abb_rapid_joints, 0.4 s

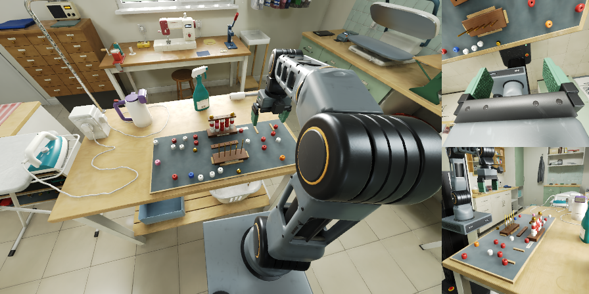R joints 13 0 103 0 77 -13, 422 -83 298, 0 0 -100, 0 -100 0, 94. Torso joints 510. Base. Camera 15 154 672, 63 -10 -77, -16 -99 0
MoveAbsJ [12.9,-0.2,103.4,0.0,76.9,-12.9], vmax, fine, tool0;
g_MoveTo 94.0;
Set_torso [509.6];
Set_base [0.0,0.0,0.0];

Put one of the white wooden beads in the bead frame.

MoveAbsJ [12.8,0.0,103.2,-0.1,76.8,-12.8], vmax, fine, tool0;
Set_base [3.6,0.0,1.4];
